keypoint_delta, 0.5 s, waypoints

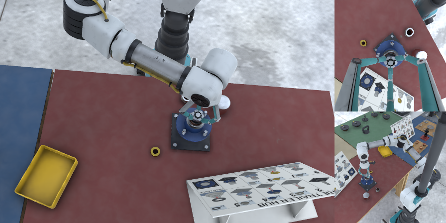R 183 960 422, 0 100 0, 95 0 32, 29, tips 0 -19 198, 19 11 199, -19 11 198. Base. Camera 1116, 8 91 41, 100 -9 0

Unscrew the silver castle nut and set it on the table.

R501498500545499471453500529t500530488i460478479m539476480 B500500500
